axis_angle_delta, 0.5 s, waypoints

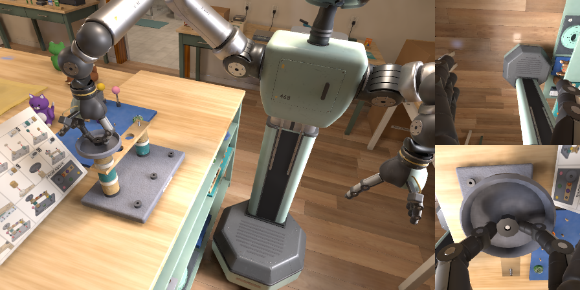R 492 -544 1103, -1 1 -100, 8 -100 -1, 25, tips 0 -22 145, 23 102 129, 0 21 147, -23 99 133. L 415 251 1092, 0 0 -100, 0 -100 0, 126, tips 0 76 145, 23 -74 147, 0 -74 147, -23 -74 147. Base. Camera 980 -34 1611, -75 -22 -63, -33 94 7

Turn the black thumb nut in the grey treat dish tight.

right position: 0.0 -0.1 0.0; rotation: -0.01 0.00 -1.00 54.1; gripper: 0.8; thumb: 0.0 1.2 -0.4; index: 0.0 -0.8 0.7; middle: 0.0 -1.6 -0.6; ring: 0.0 -0.7 0.5
left position: 0.0 0.0 0.0
base: 0.0 0.0 0.0
